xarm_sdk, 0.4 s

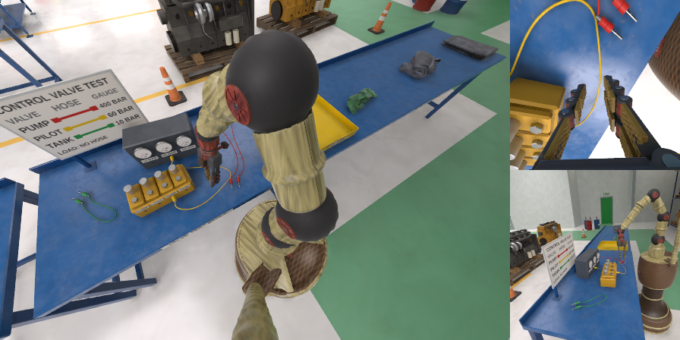R 407 13 120, -2 23 -97, -100 -5 1, 30. Base. Camera 20 142 823, 33 -37 -87, -74 -67 0
arm.set_servo_cartesian([406.9, 12.6, 119.5, 179.5, 13.6, -87.4])
arm.set_gripper_position(193)
base.move(0.0, 0.0, 0.0)

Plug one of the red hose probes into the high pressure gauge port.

arm.set_servo_cartesian([397.2, -17.2, 117.2, 179.2, 14.2, -69.2])
base.move(0.1, 0.0, 0.0)
